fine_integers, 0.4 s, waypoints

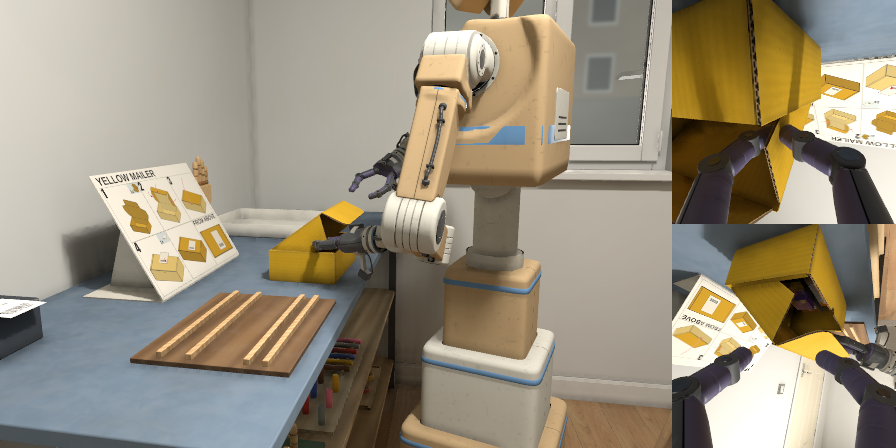R 390 -106 186, 33 79 -51, -95 27 -18, 56, tips 0 -36 146, 0 36 147. L 364 174 96, 97 -16 -19, 17 99 0, 0, tips 0 3 145, 0 -11 147. Base. Camera -266 1194 362, 49 -85 -18, -87 -49 -1
38961,-10610,18588,-13869,16632,5741,5568,0,-3631,14615,0,3597,14651,36354,17379,9634,1473,17529,-1197,0,0,311,14484,0,-1087,14668,0,0,0

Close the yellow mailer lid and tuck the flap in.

37852,-1839,20345,-19347,16111,4711,5626,0,-3632,14619,0,3684,14676,36373,17327,9591,1434,17562,-1243,0,0,-539,14130,0,1378,13191,54,-55,-9
